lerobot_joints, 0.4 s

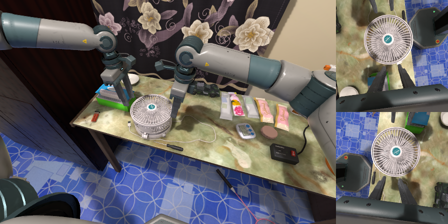R joints 84 5 -83 92 -96 89 -3, 552 125 135, 0 13 -99, 100 0 0, 44. L joints 112 58 -122 110 -78 69 -43, 553 339 134, 0 -13 -99, -100 -1 0, 43. Torso joints 606. Base. Head 17 48. Camera 131 26 609, 63 20 -75, 30 -95 0
{"right_j1.pos": 83.9, "right_j2.pos": 4.7, "right_j3.pos": -83.3, "right_j4.pos": 92.4, "right_j5.pos": -95.8, "right_j6.pos": 89.1, "right_j7.pos": -3.0, "right_grip.pos": 34, "left_j1.pos": 112.5, "left_j2.pos": 58.4, "left_j3.pos": -121.9, "left_j4.pos": 110.5, "left_j5.pos": -78.2, "left_j6.pos": 68.9, "left_j7.pos": -43.4, "left_grip.pos": 34, "t1.pos": 606.3, "forward.pos": 0.0, "left.pos": 0.0, "turn_left.pos": 0.0, "pan.pos": 17.4, "tilt.pos": 48.1}

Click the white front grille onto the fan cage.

{"right_j1.pos": 80.3, "right_j2.pos": 5.7, "right_j3.pos": -80.0, "right_j4.pos": 100.3, "right_j5.pos": -108.4, "right_j6.pos": 78.7, "right_j7.pos": 20.8, "right_grip.pos": 22, "left_j1.pos": 103.6, "left_j2.pos": 78.8, "left_j3.pos": -117.9, "left_j4.pos": 112.6, "left_j5.pos": -66.9, "left_j6.pos": 48.3, "left_j7.pos": -53.6, "left_grip.pos": 21, "t1.pos": 606.2, "forward.pos": 0.1, "left.pos": 0.0, "turn_left.pos": 0.0, "pan.pos": 17.3, "tilt.pos": 48.1}
